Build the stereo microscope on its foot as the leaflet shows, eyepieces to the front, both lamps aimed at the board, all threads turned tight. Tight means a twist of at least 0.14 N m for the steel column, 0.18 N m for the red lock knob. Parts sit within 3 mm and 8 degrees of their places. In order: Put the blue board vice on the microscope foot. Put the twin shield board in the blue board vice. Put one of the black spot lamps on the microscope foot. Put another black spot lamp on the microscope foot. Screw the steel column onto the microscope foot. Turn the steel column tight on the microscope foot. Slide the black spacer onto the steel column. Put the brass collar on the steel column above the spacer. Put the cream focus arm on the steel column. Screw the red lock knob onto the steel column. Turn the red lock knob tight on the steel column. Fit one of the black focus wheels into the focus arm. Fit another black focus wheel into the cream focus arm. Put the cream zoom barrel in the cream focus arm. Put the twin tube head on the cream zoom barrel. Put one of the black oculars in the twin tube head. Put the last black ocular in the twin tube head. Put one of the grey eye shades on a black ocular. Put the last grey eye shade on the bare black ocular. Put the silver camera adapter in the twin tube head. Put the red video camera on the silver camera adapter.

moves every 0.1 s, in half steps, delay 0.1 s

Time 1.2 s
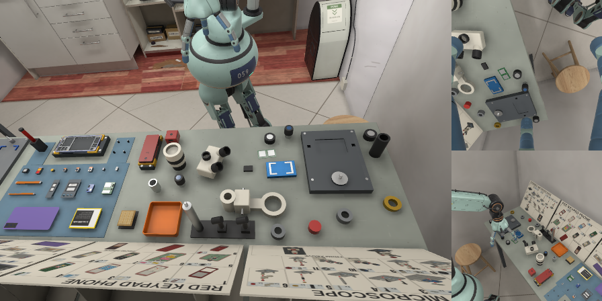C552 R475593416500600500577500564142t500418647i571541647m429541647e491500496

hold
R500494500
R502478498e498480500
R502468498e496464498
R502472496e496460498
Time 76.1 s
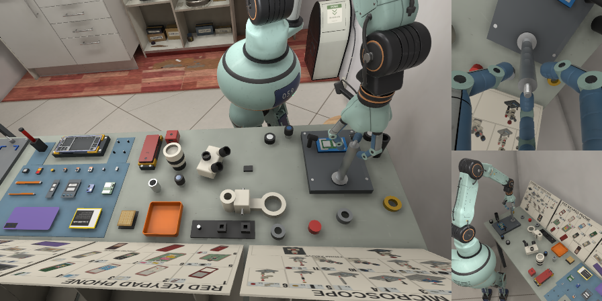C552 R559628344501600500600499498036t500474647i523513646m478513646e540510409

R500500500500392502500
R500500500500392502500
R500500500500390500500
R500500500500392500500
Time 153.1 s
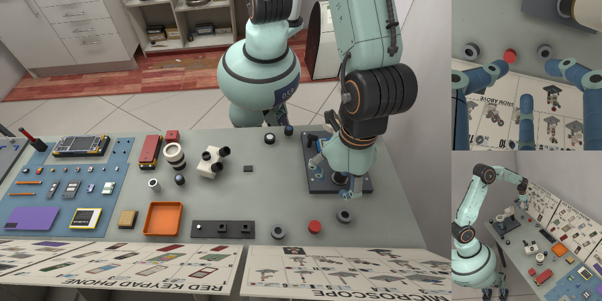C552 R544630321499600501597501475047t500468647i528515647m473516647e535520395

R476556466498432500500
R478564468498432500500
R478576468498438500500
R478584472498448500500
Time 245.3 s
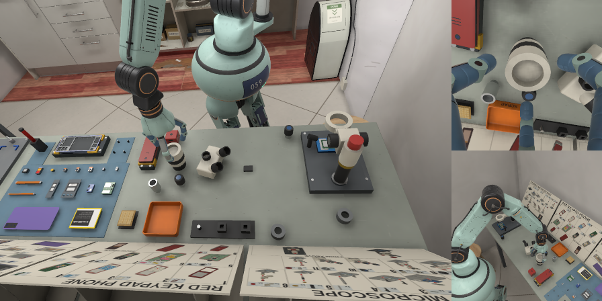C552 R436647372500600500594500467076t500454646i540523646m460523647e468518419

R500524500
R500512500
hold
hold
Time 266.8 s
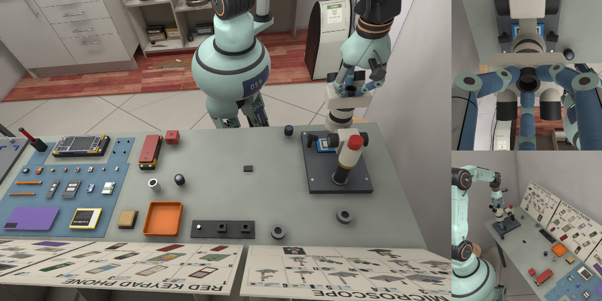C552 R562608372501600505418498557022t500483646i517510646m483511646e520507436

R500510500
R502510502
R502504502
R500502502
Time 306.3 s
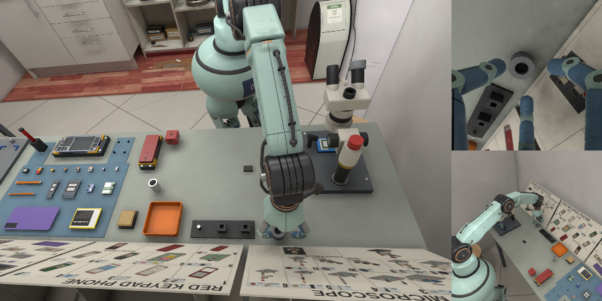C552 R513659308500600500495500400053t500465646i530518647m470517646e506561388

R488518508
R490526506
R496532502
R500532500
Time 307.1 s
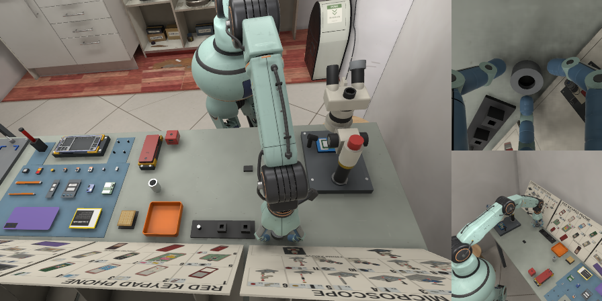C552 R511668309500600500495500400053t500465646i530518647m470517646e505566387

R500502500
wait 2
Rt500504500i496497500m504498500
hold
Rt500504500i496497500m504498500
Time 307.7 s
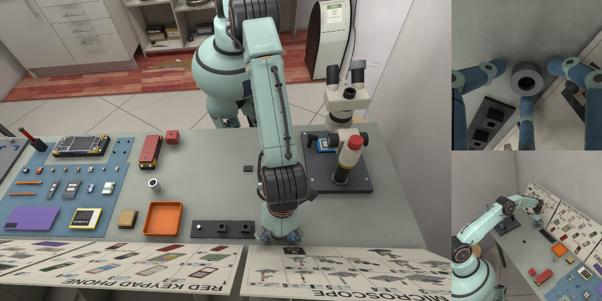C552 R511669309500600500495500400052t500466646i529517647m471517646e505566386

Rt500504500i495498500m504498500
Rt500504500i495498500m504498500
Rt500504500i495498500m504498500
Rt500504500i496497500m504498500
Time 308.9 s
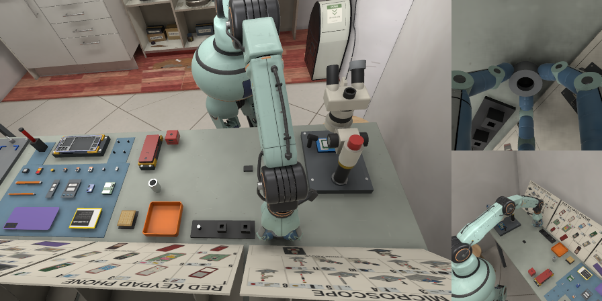C552 R511669309500600500495500400032t500475646i520511646m479512646e505566386

hold
R500476502
R502452506500498500500
R508434528496492500500
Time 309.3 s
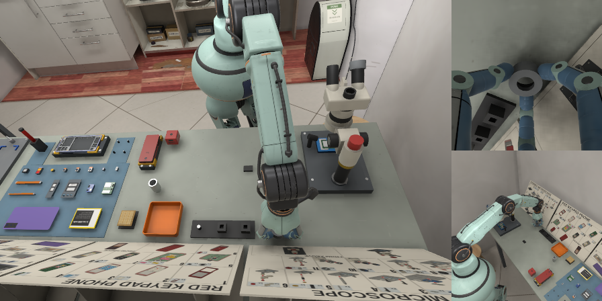C552 R512665309500600500495500400032t500475646i520511646m479512646e505564387

R516426550494484500500
R525422568492478500500
R527430578490472502500
R529432582486466504500
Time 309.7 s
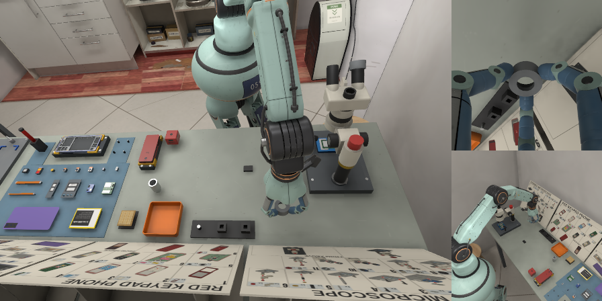C552 R516649321500600494509494401032t500475646i520511646m479512646e507543396

R529432582484464506500
R529430584484460508500
R527432582484456508500
R527434582482454512500
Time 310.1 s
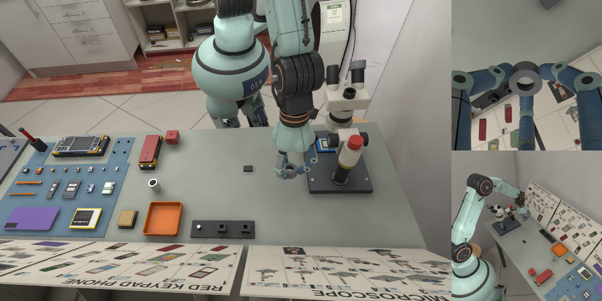C552 R522634338499598480538482409032t500475646i520511646m479512646e510519414

R527436582480452514500
R527436582480450516500
R527436582480452520500
R527436582480452522500
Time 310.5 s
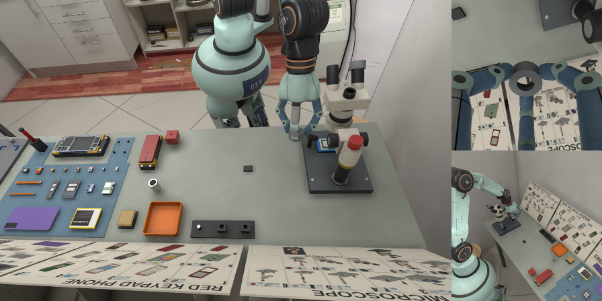C552 R528619356498593464570476433032t500475646i520511646m479512646e510504437

R527436582480452522500
R527436582480454524500
R527436584480456528500
R531440584478458530500
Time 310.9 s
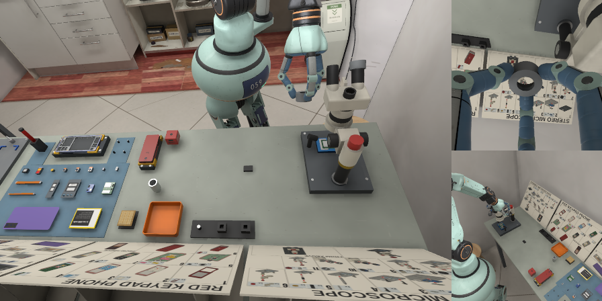C552 R534605374498586449593483467032t500475646i520511646m479512646e504495461

R539448584478458530500
R553462584480460532500
R563480578482464532500
R568502561484470528500
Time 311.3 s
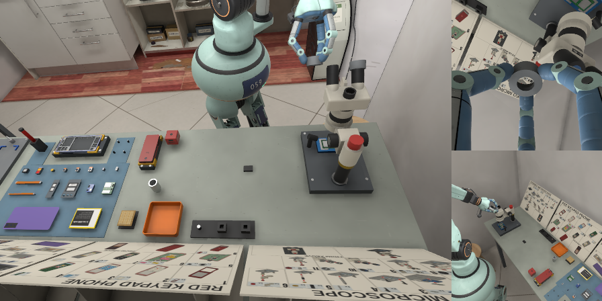C552 R544595392497576435600503499032t500475646i520511646m479512646e493493476

R566520541488478522500
R544528514494486512500
R518528492
R502516490
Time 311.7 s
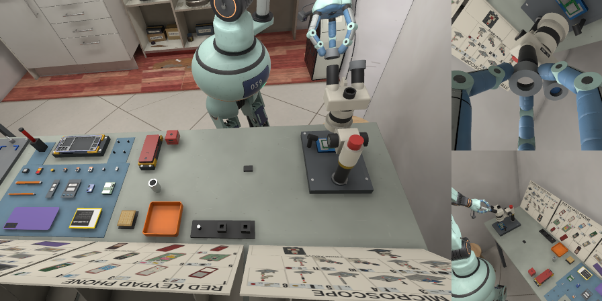C552 R555598398497570429598517513032t500475646i520511646m479512646e499494471

R500504496500500500500
R500500500
hold
hold
R500504498502500500500
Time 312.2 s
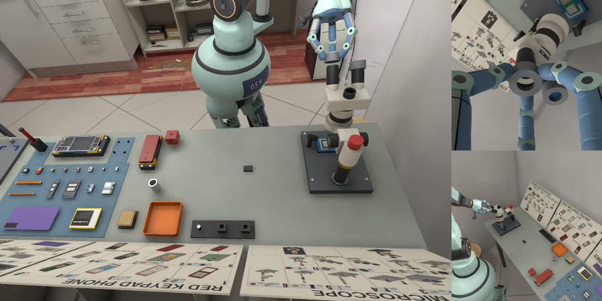C552 R555600398497570429598517513032t500475646i520511646m479512646e502494470

R498506496502502502500
R498506494
R500504496
R502504496
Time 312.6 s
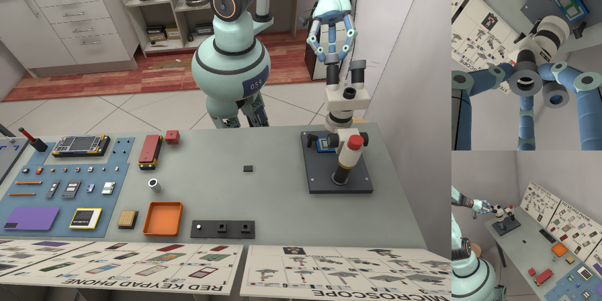C552 R555601397496571430598518512032t500475646i520511646m479512646e503494469

R502504492
R502506492
R500506494
hold
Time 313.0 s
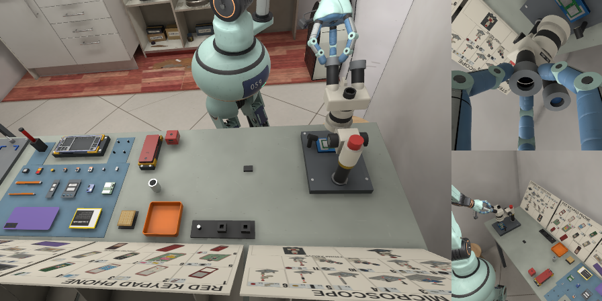C552 R555602395496571430598518512032t500475646i520511646m479512646e505494468

hold
hold
R498504496
R498508490
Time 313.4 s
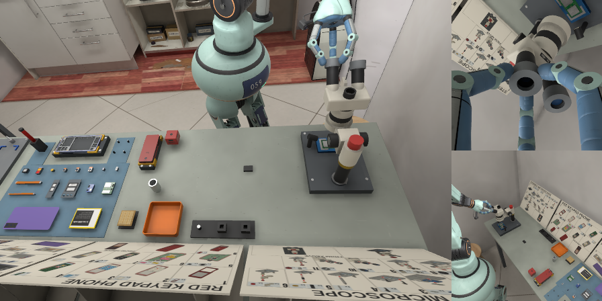C552 R555602395496571430598518512032t500475646i520511646m479512646e505494468

R500510490
R500506494
R500502498
hold
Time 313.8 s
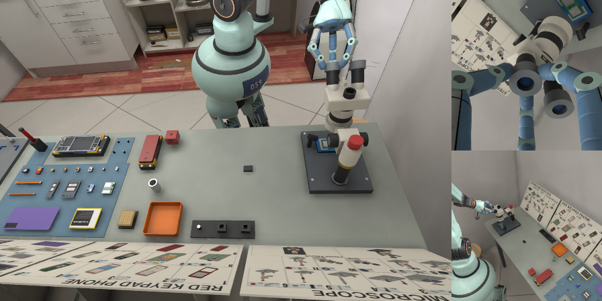C552 R555604393496571430598518512032t500475646i520511646m479512646e506495467

hold
Rt500505498i494496497m507497497
Rt500499500i499500500m501500500
Rt500498500i502501500m498501500
Rt500496500i503502500m496502500
Rt500492500i508505500m493504500
Rt500494500i508505500
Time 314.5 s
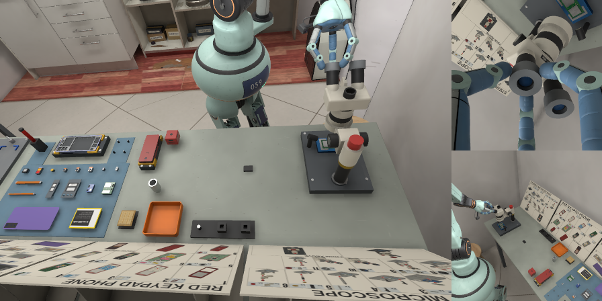C552 R555604393496571430598518512039t500471646i523513646m476513646e506495467

Ri506503500
hold
Rm499501500
Rt500500501
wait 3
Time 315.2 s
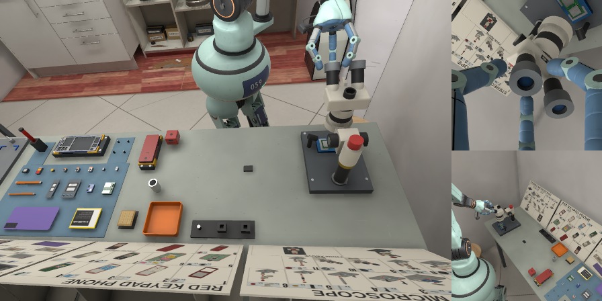C552 R555604393496571430598518512052t500466647i530517647m471517646e506495466

R500482518t500503499i496498499m503498499
R494466532502502496500t500512496i486492495m514492495
R466462522506512486500t500505499i495497499m505497499
R436468502512526476500t500512496i486492495m514492495
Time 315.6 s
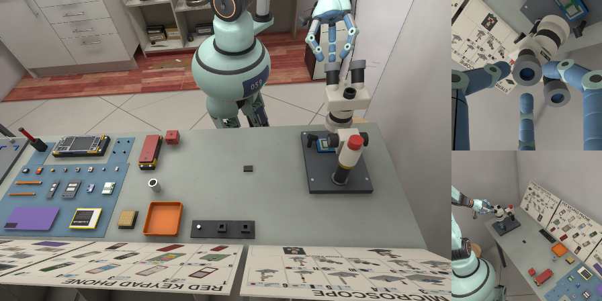C552 R554599397496572430598515511035t500473645i522513644m478513644e502494469

R412480481518540466500t500496502i505503503m495503503
R400494467520548462500
R404510459520552462500
R410522457520554462500
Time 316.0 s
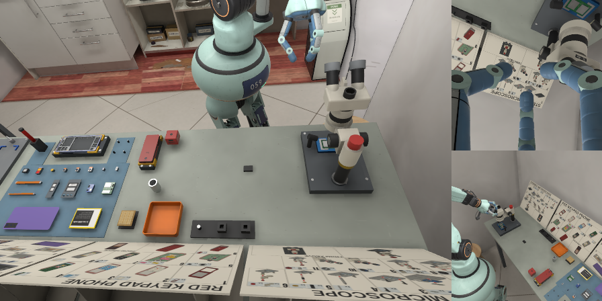C552 R534596393497581441597490480039t500472646i524514646m476514646e489493481

R412532453520558464500
R416536453520558468500
R414542453522558470500
R410544453522560472500
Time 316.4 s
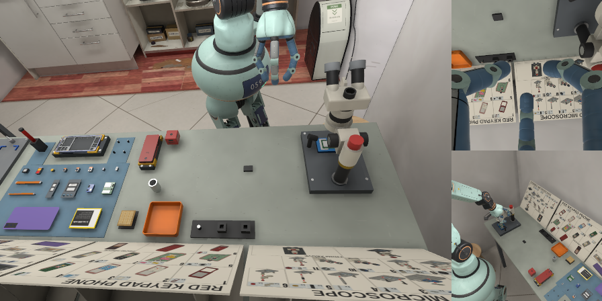C552 R515604384498590456574472439043t500470646i526515647m474515647e496493479

R408544455520558476500
R406542457518556478500
R406542459518556482500
R404542459518554486500
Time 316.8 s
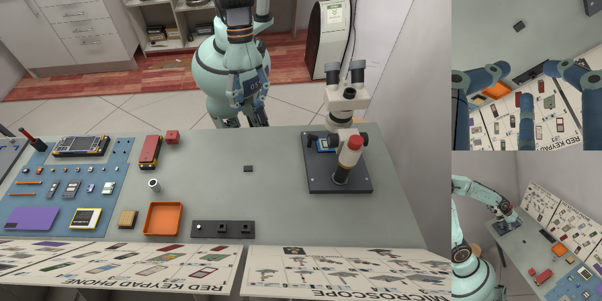C552 R494613374499595470534472410043t500470646i526515647m474515647e499495461

R406542459516550488500
R406540461516548490500
R406542461514546494500
R404544459514544496500
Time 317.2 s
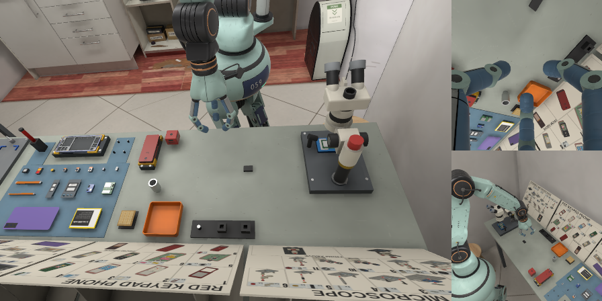C552 R473622366500599483495483402043t500470646i526515647m474515647e492501441

R404544459512540496500
R404542459512536496500
R404542459510530498500
R406542461508526500500
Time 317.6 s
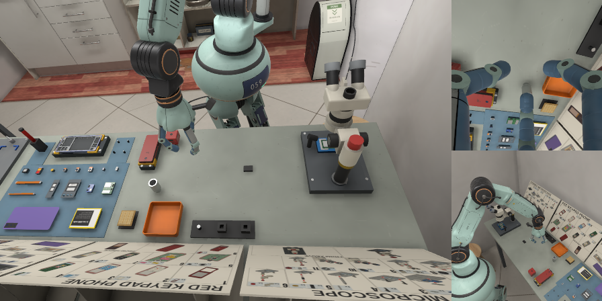C552 R452632357501600493466494406043t500470646i526515647m474515647e481511424

R408540461506524502500
R406540461506522502500
R410546463504518500500
R422552467504514500500
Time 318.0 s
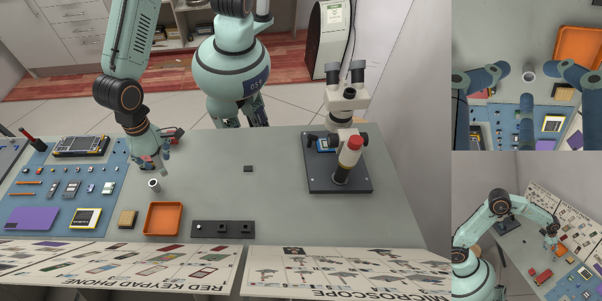C552 R431641349500600499450499413043t500470646i526515647m474515647e468525412

R452550478502508502500
R482544492
R498524498
hold
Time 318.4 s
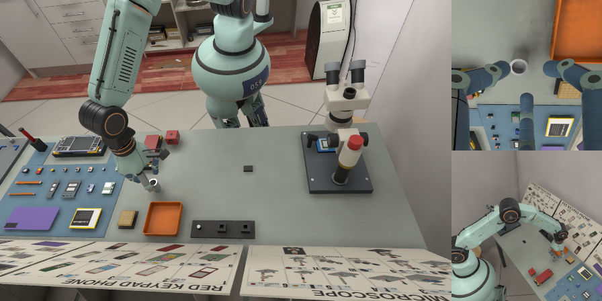C552 R422651346500600501446501416043t500470646i526515647m474515647e459537405

hold
hold
R498508512
R496518520
R496526516
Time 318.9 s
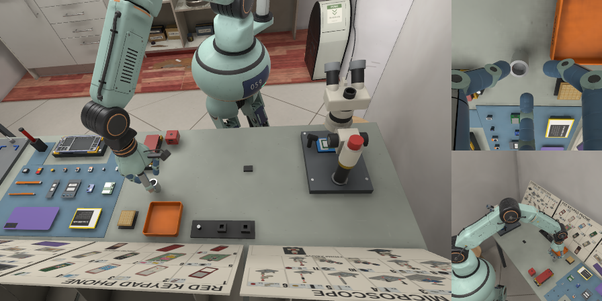C552 R422652346500600500446500416043t500470646i526515647m474515647e459537405

R498532506
R500532500
R500526498
R500518500
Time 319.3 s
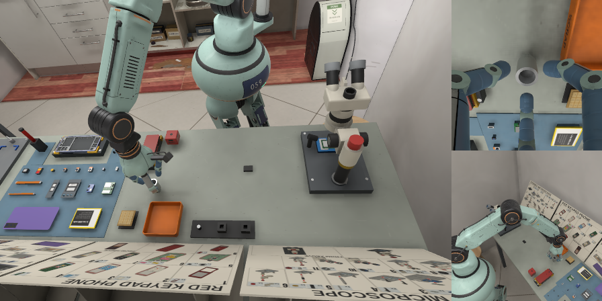C552 R421659349500600500446500416043t500470646i526515647m474515647e458540404

R500510500
R500506500
hold
hold
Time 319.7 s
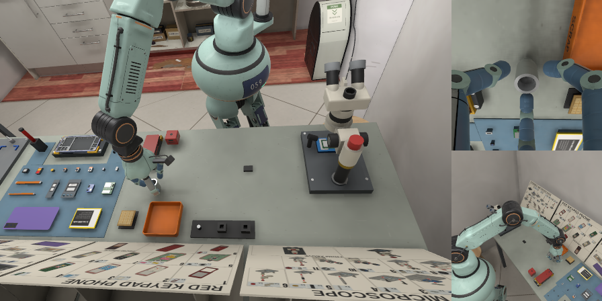C552 R421661348500600500446500416043t500470646i526515647m474515647e457541404

hold
Rt500505500i495497500m505497500
hold
Rt500505500i495497500
Rt500505500i495497500m505497500
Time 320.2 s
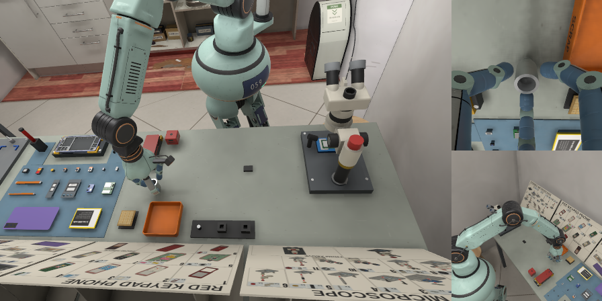C552 R421661348500600500446500416034t500475646i522513647m478513647e457541404

Rt500505500i495497500m505497500
Rt500505500i495497500m505497500
Rt500505500i495497500m505497500
Rt500502500i497498499m503498499
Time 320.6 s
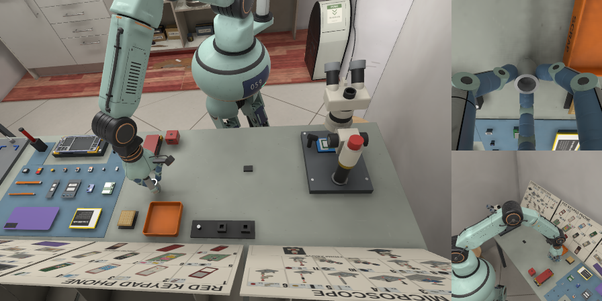C552 R421661348500600500446500416024t500480647i518510647m482510647e457541404

Rt500505497i492495495m508496495
Rt500509495i487492492m513493493
Rt500511494i485492492m514492492
Rt500511495i486493493
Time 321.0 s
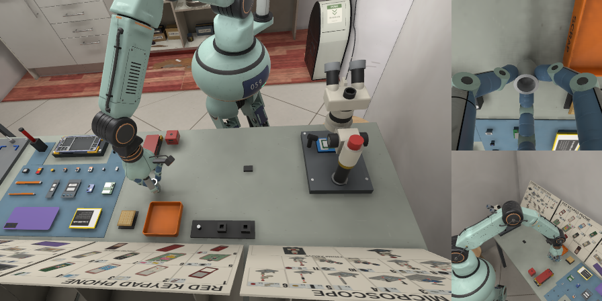C552 R421661348500600500446500416022t500480646i516509646m484509646e457541404

hold
Rt500510496i487492493
hold
R502488500
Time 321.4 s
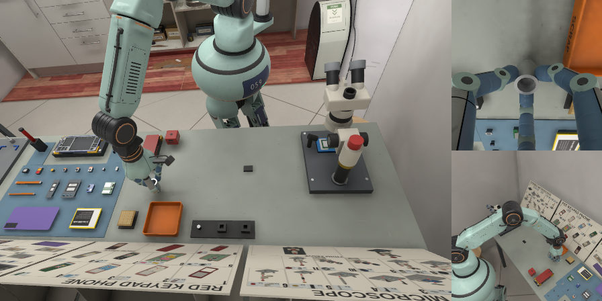C552 R421661348500600500446500416022t500481646i516509646m484509646e457541404

R504466500
R524450504500498500500
R556442510500496500500
R582444515500492500500
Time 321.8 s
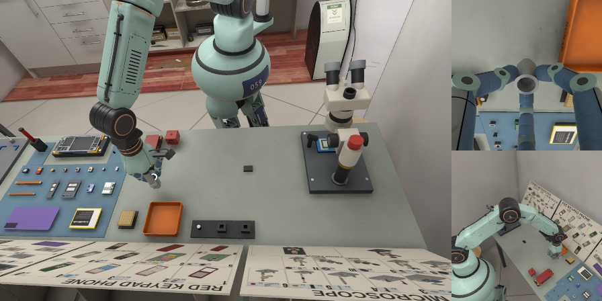C552 R425654349500600500447500415022t500481646i516509646m484509646e460537406

R594450517500490500500
R598454517502488498500
R598454517502486498500
R598454517502484498500
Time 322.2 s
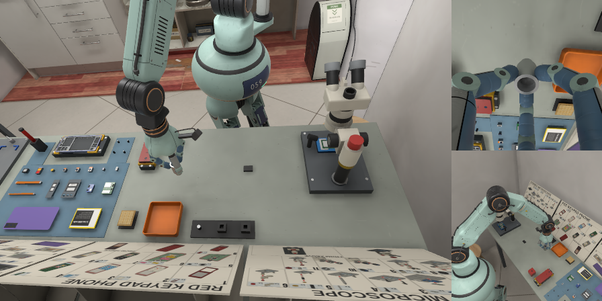C552 R446642352500600500454500411022t500481646i516509646m484509646e472524411

R598452517502484500500
R598452517502482500500
R600452517500480498500
R598452517500480498500
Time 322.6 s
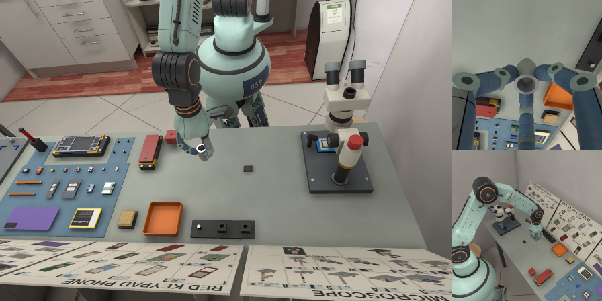C552 R467632356499600500466500406022t500481646i516509646m484509646e485514419

R598452517502480498500
R600454519502478498500
R600456519500478498500
R598454517500480498500
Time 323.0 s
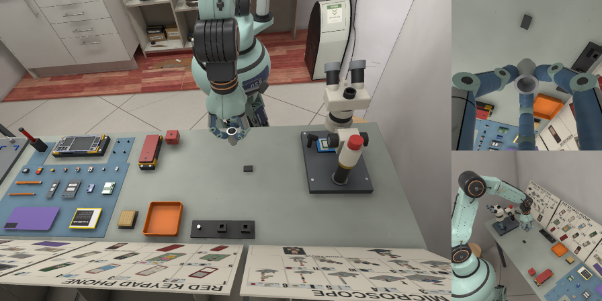C552 R489622360500600500482500402022t500481646i516509646m484509646e495507428

R598452517502480498500
R596452519502480498500
R596450519502480498500
R596450519500480498500
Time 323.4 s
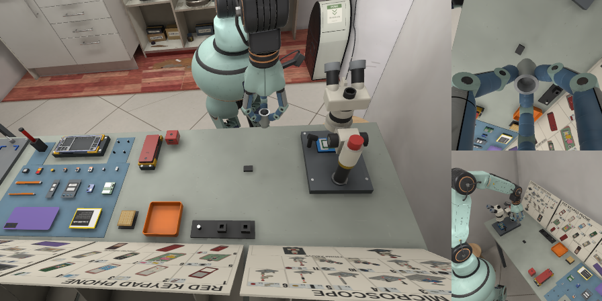C552 R511611364500600500497500400022t500481646i516509646m484509646e502503437

R598452517500480498500
R598454517502482498500
R600458517502484498500
R600462519500488498500
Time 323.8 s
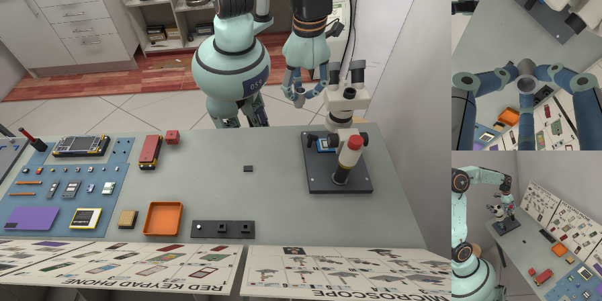C552 R532601367500600500511500401022t500481646i516509646m484509646e508501442

R602464521500488498500
R600470521500490498500
R592478517500492500500
R568494513502494500500
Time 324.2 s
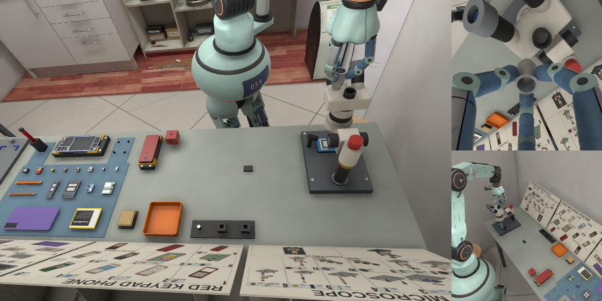C552 R554593372500600500520500402022t500481646i516509646m484509646e513502444

R534514506i487491493m513493494
R510522502
R502512500
hold
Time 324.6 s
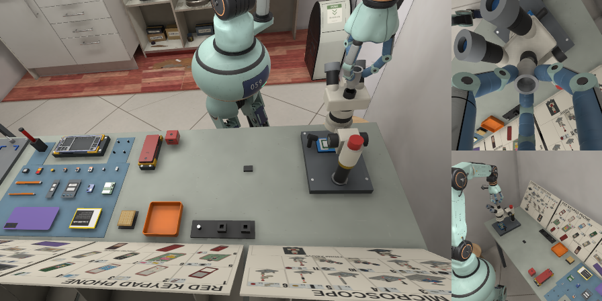C552 R561596373500600501521501402022t500481646i517509646m484509646e517504442

hold
hold
R500504496
R500508492502500498500
hold
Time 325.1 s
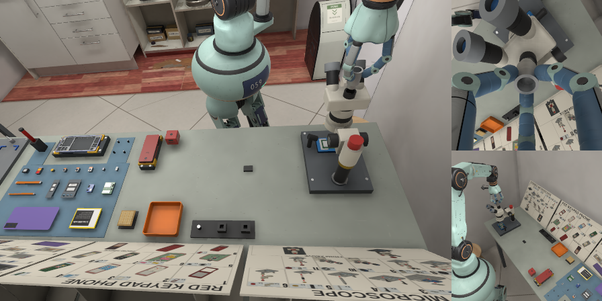C552 R562596373500600501521501402022t500481646i517509646m484509646e518504442

R500504498
R500506500
R498510500
R498508500
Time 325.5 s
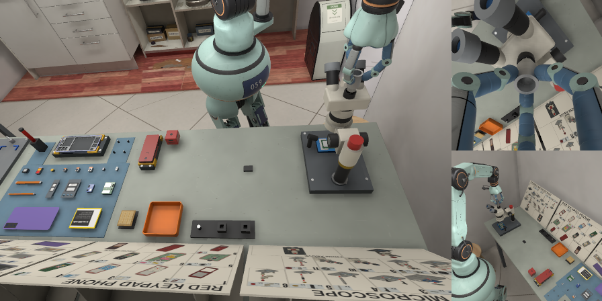C552 R562598372501600502521501402022t500481646i517509646m484509646e518504440

R500506500
hold
hold
R500500500
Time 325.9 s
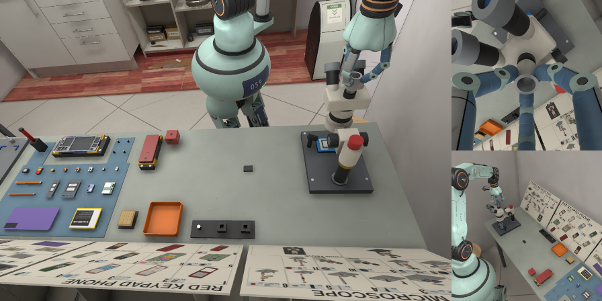C552 R561599372501600502521501402022t500481646i517509646m484509646e518505440

hold
hold
R500506500
R500512500500500502500
R500512500t500511495i487493494m512492494
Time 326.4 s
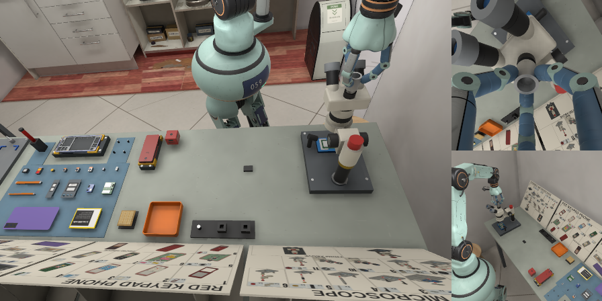C552 R561600372501600502521501402022t500481646i517509646m484509646e518505440

R502508500
R500504500
hold
hold
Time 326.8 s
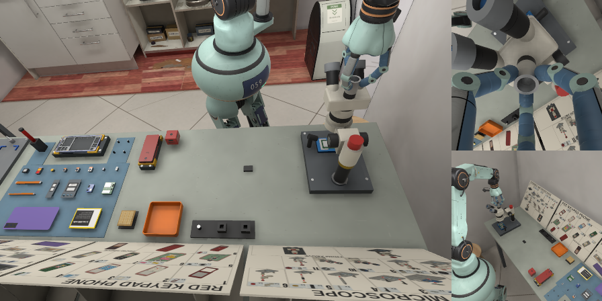C552 R562602372500600502521502402022t500481646i516509646m483509646e519505439

hold
Rt500506498i494496497m506496497
Rt500500501i499500500m501500500
Rt500498500i502501500m498501500
Rt500496500i503502500m496502500
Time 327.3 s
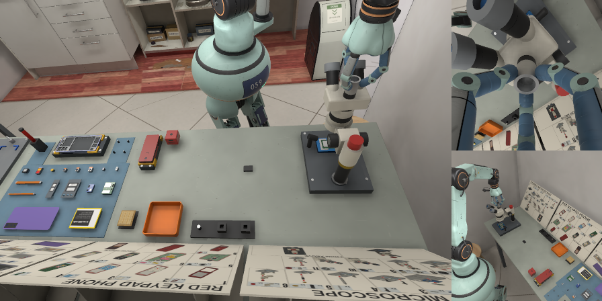C552 R561602372500600502521501402024t500479647i517510647m483509647e519505439

Rt500491499i508505499m492505499
Rm493505500
Rt500496500i505503500
hold
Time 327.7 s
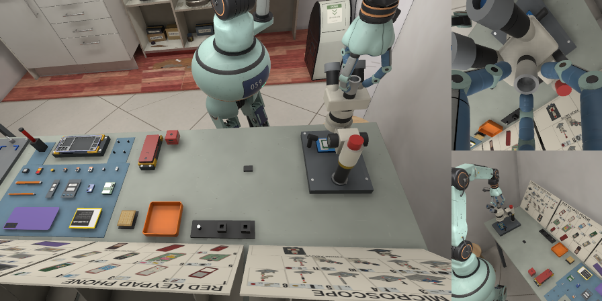C552 R561602372500600502521502402040t500471646i524514646m476514646e519505439

hold
hold
R500476500t500489500i510505500m491505500
R494452500500502500500
R470454504500514500500
